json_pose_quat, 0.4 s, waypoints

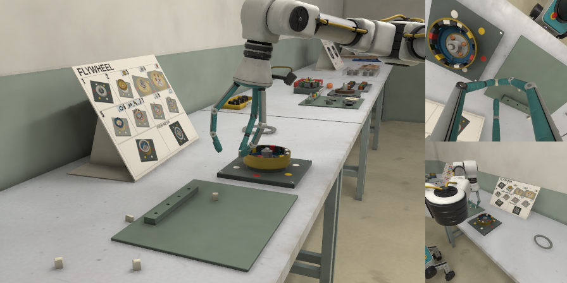R 532 -278 84, 14 7 -99, 0 100 7, 31, tips 0 -8 201, 9 6 200, -40 23 199. Base. Camera 207 598 356, 39 -88 -26, -91 -41 0
{"arm": {"position": [0.532, -0.278, 0.084], "rotation": [0.069, 0.001, 0.997, 0.034], "gripper": 0.031, "thumb": [0.000, -0.008, 0.201], "index": [0.009, 0.006, 0.200], "middle": [-0.040, 0.023, 0.199]}, "base": [0.000, 0.000, 0.000]}

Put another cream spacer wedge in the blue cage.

{"arm": {"position": [0.500, -0.343, 0.080], "rotation": [0.068, 0.056, 0.996, 0.031], "gripper": 0.016, "thumb": [0.000, -0.006, 0.200], "index": [0.007, 0.002, 0.199], "middle": [-0.040, 0.024, 0.199]}}
